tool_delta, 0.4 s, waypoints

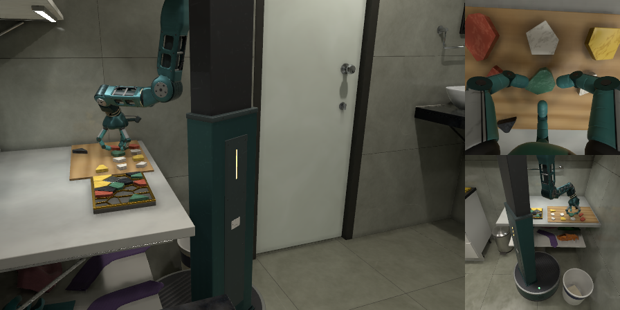R -469 436 1493, 0 100 0, -11 0 -99, 50, tips 0 -33 138, 29 17 137, -29 17 137. Base. Camera 470, 0 29 96, 100 -1 0

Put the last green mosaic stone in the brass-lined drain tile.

R499501515501500501501t500500499i499499500m501500500 B500500500
